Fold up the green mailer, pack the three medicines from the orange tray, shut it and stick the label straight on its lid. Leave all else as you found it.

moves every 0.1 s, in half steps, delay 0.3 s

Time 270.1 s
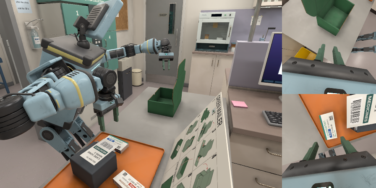C523 R465602403501600500445500417073e410559350 L549584558498578437400502506026e476556610

hold
R498500499
R498498499
hold
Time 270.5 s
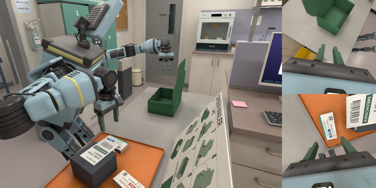C523 R466602403500600500445500417073e410559350 L549584558498578437400502506026e476556610

hold
hold
R500530496
R498560493
R498576495
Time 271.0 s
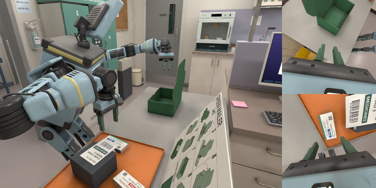C523 R465602403500600500445500417073e410559350 L549584558498578437400502506026e476556610

R499576497
R500562500
R500542500
R500520500
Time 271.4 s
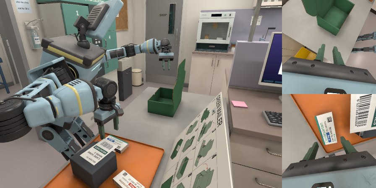C523 R465615402500600500445500417073e408561349 L549584558498578437400502506026e476556610

hold
R500500500
hold
hold
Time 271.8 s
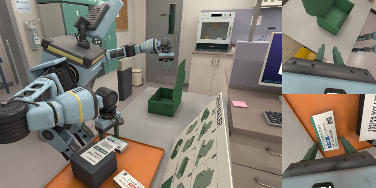C523 R465622402500600500445500417073e408562349 L549584558498578437400502506026e476556610

hold
R500500500500498500473
hold
R500500500500500500500
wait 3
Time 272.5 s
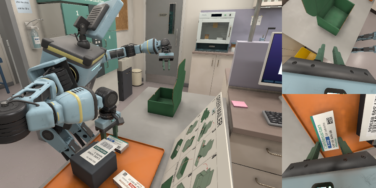C523 R465622402500600500446500416055e408562349 L549584558498578437400502506026e476556610

hold
R500500500500500500490
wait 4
R500452500
R502406501
R507388505
R519398513500498500500
R547430535500494500500e575450511 Le500502500
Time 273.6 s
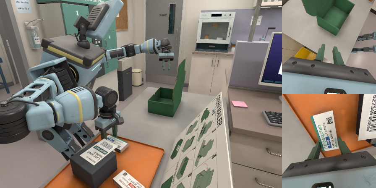C523 R465619402500600500445500416053e408562349 L549584558498578437400502506026e476556610

R575464556499492502500e609432523
R593488567499490502500
R595500572500490500500
R596500570501490498500
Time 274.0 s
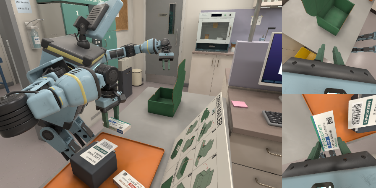C523 R470599405501600500447500415053e416555350 L549584558498578437400502506026e476556610

R594500569501490498500e600464559
R590502574501490498500
R588500580501492498500
R579500587501494498500
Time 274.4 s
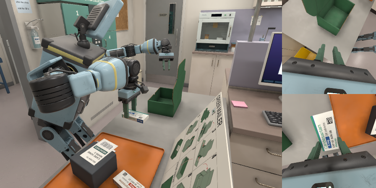C523 R490597420499600499453499412053e441544360 L549584558498578437400502506026e476557610

R569502594501496498500
R560502601e573486591
R554502608501498498500
R549502608
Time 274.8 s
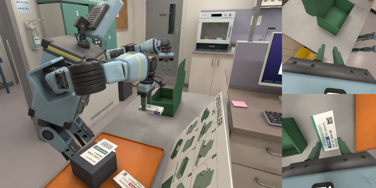C523 R508597437499600500459499409053e461539375 L549584558498578437400502506026e476557610

R549500608
R548502605
R549502608
R549502608e529506616
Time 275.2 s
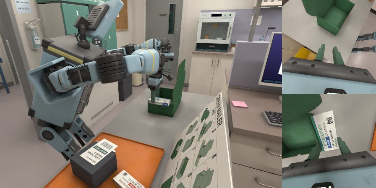C523 R520598462499600499460499408053e479537401 L549584558498578437400502506026e476557610

R547502607501500498500
R546500605
R545504598
R535530577
